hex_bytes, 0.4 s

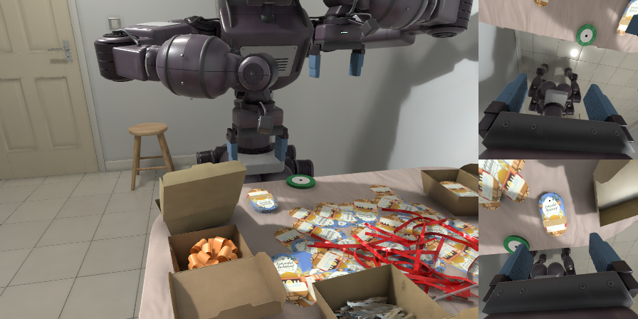R 34 229 625, -1 100 0, -97 -1 -26, 94. L 230 71 779, 0 100 0, -98 0 -19, 94. Camera 332, -1 35 94, 100 2 0

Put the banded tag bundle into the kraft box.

8507C9A3380080080037A800800800800800800000
